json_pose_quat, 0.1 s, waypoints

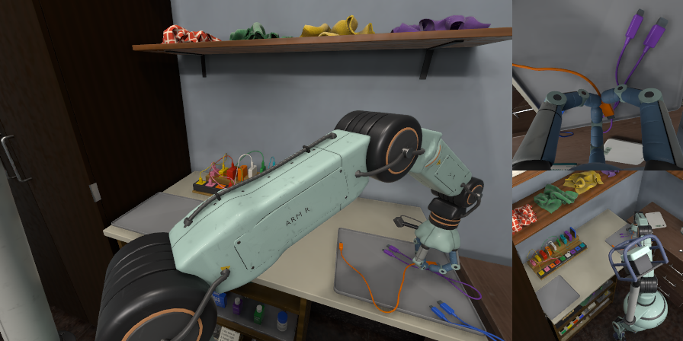R 480 -438 43, -1 1 -100, 72 -69 -1, 6, tips 0 -3 131, 14 7 132, -13 6 131. Base. Camera -150 -185 551, 85 35 -40, 38 -93 0
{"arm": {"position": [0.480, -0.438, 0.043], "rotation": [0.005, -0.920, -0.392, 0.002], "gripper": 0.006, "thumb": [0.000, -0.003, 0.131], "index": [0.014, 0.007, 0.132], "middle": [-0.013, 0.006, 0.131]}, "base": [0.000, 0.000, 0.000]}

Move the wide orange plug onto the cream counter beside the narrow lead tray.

{"arm": {"position": [0.480, -0.438, 0.056], "rotation": [0.006, -0.920, -0.392, 0.002], "gripper": 0.000, "thumb": [0.000, 0.002, 0.128], "index": [0.005, 0.003, 0.127], "middle": [-0.006, 0.003, 0.127]}, "base": [0.000, -0.001, 0.000]}
